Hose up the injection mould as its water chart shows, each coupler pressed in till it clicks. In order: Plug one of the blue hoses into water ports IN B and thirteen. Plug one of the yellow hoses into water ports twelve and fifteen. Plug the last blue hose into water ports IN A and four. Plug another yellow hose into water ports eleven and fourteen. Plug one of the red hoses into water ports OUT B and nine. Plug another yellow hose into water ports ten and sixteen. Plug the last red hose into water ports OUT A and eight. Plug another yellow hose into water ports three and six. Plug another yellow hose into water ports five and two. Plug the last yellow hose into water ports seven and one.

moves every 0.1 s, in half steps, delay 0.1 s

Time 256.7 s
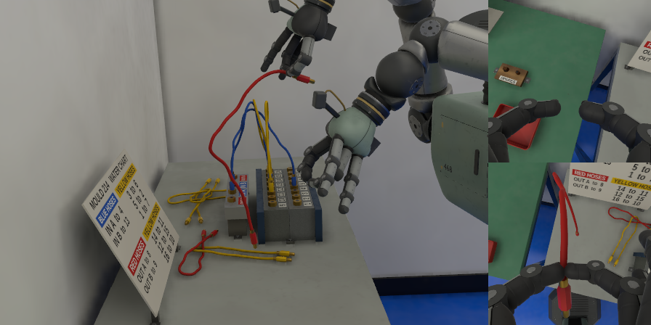C517 R516548554455589488473500596000t500486630i523578645m500503631r477577645e598518616 L516582479431571484477500597017t500518629i523398629m500484630r477397629e630547459

hold
hold
hold
hold
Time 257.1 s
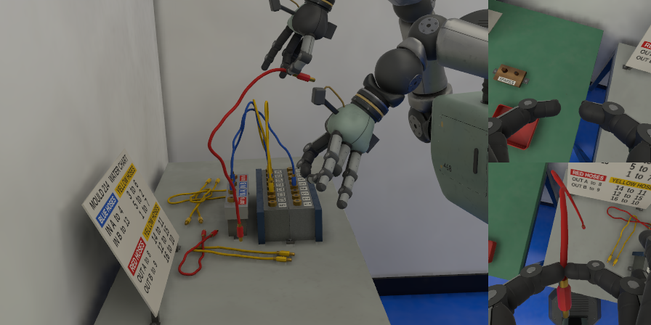C517 R516548556455588487473500596000t500486630i523578645m500503631r477577645e598518616 L516582481431571484477500597017t500518629i523398629m500484630r477397629e629547459

hold
hold
hold
R502498504 L502498504
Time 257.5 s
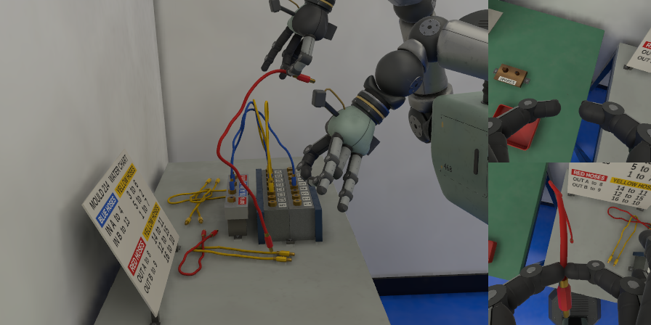C517 R516548555455588487473500596000t500486630i523578645m500503631r477577645e598518615 L516582480431571484477500597017t500518629i523398629m500484630r477397629e629548459

hold
hold
R528512495 L516518499502500492500
R554524488 L530538499501500486500
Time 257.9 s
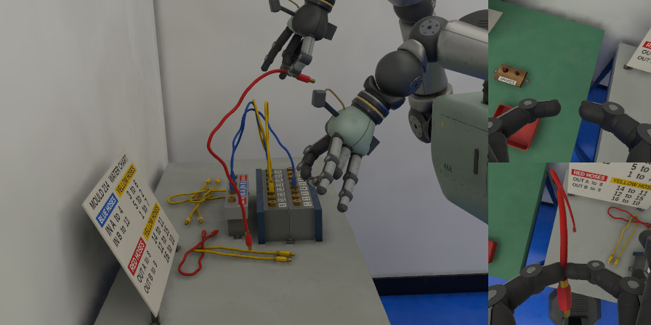C517 R516548554455588487473500596000t500486630i523578645m500503631r477577645e598519615 L517582480432571484477500597017t500518629i523398629m500484630r477397629e629548458

R573532483 L538548498501500482500
R581538481 L540550496503498480500
R575552479 L540554494503498478500
R559564482500500498500 L538556494503500478500e500506496
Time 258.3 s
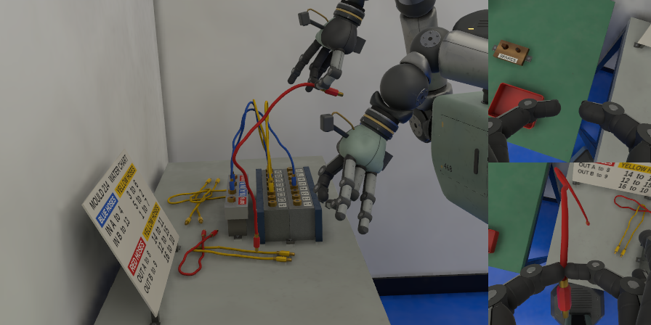C517 R532557550455588487473500596000t500486630i523578645m500503631r477577645e601516623 L525594479442580485477501597017t500518629i523398629m500484630r477397629e630550457

R539576486500500496500 L538556496503500478500e506498500
R520582493500500494500 L538554498503500478500e506496500
R506582498500500494500 L538554496503500480500e500504498
R496582500500498494500 L538554496503498480500
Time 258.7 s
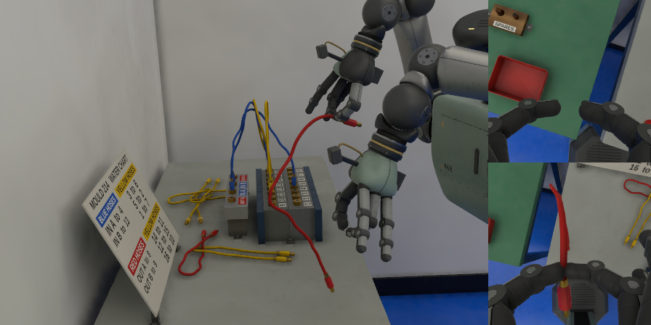C517 R539574547457590488473500596000t500486630i523578645m500503631r477577645e595516628 L533607478456589488477502597017t500518629i523398629m500484630r477397629e631551456

R490584498502498492500 L536546497503498482500
R484584501502500492500 L526534497501500486500
R478586501502500492500 L514518499500500492500
R474588503502500490500
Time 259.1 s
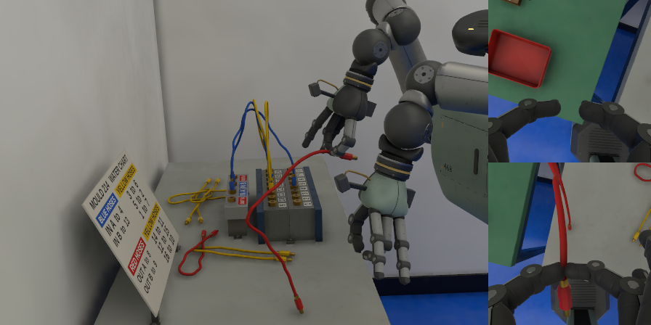C517 R536592546462592489473500596000t500486630i523578645m500503631r477577645e584521628 L540616476467594489477503597017t500518629i523398629m500484630r477397629e631553455

R470592505504500488500
R468590505504500488500
R466588505504498488500t500518488i500499500m500474478
R466588507502498488500t500519487m500473477
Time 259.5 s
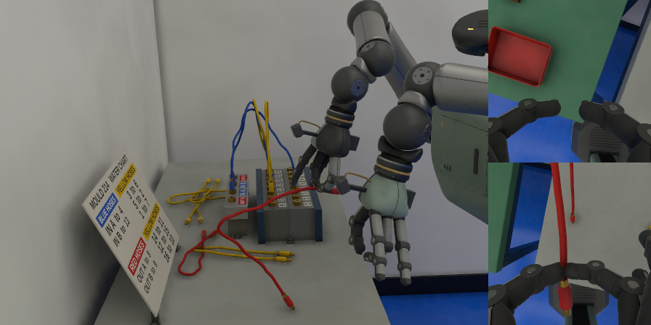C517 R529612546471595492473500596000t500486630i523578645m500503631r477577645e572529625 L540616477467594489476503597017t500518629i523398629m500484630r477397629e630553455

R470588513504496488500t500517488m500475479
R473586519506494488500t500517489m500476480e459542488
R475584525505492486500t500517488m500475479e462542492
R477582529505490484500t500516490m500477482e460544496
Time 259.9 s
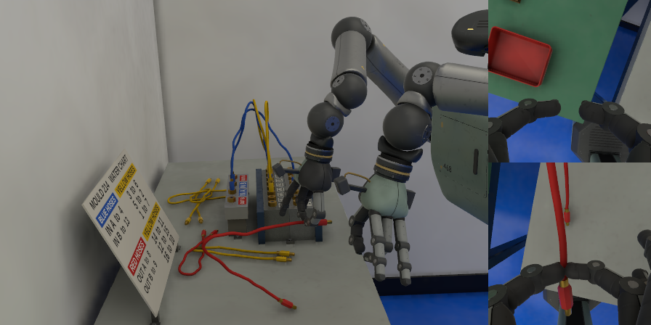C517 R522632549481598495469499595000t500486630i523577645m500503631r477577645e562538622 L540616476467594489476503597017t500518629i523398629m500484630r477397629e630553455

R479580533505488484500t500515490m500478483r500499501
R479578537503488486500t500512493i500499501m500482487
R478574547503486486500t500511494m500484489
R476566555504482488500i500500501e465546517
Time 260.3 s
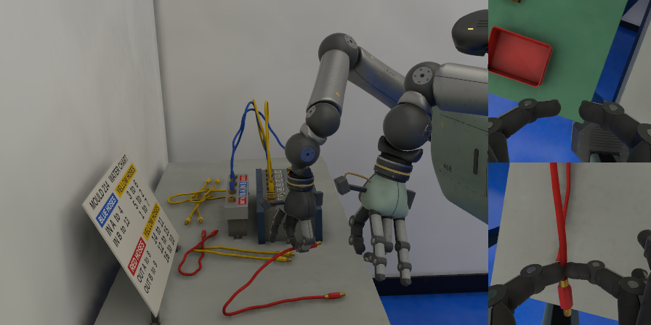C517 R517650556493600498461499592000t500486630i523577645m500503632r477577646e554547622 L540616476467594489476503597017t500518629i523398629m500484630r477397629e630553455

R474554563504478492500i500501500r500501500e465544531
R471544573502476494500t500512493m500483488e466544545
R471530579500476496500t500514491m500480485r500501499e470538557
R471522583500476500500t500515490m500478482e476532561 L502498508
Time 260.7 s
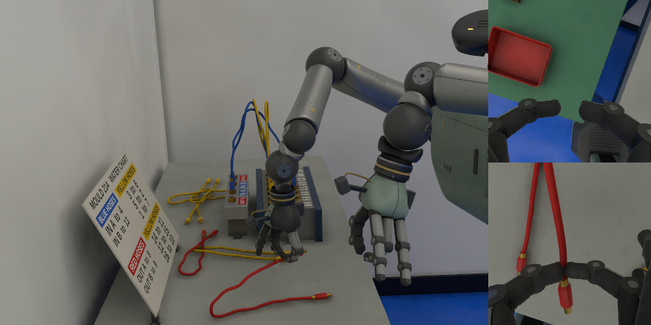C517 R510662570500600499446500584000t500486630i523577646m500503632r477578646e546556629 L540616476467594489476503597017t500518629i523398629m500484630r477397629e631553455

R471516583502476500500t500517488m500475479e482530563 L499504532500502496500
R471516581502476500500t500518487m500473477e490522554 L494512560502502490500e457474532
R469516581500476500500t500520485m500471474 L487520589501500486500e442454554
R471514577500476500500 L484524609501500484500e429454567
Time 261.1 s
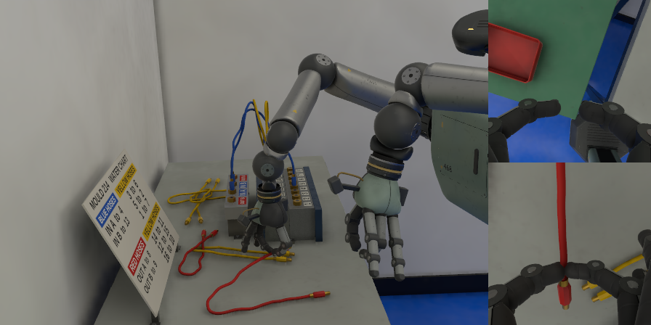C517 R503666587500600500431500573000t500486630i523577646m500503632r477578645e542562643 L538619485472595490477503597017t500518629i523398629m500484630r477397629e626550458

R478510563500482500500 L485526619501502484500e417468571
R486506545500488500500 L485528623503502484500e411482574
R493502522500494502500t500519486m500473476 L483532621503502482500e409490580
Rt500516489i500498500m500478482r500497501 L483536619503502482500
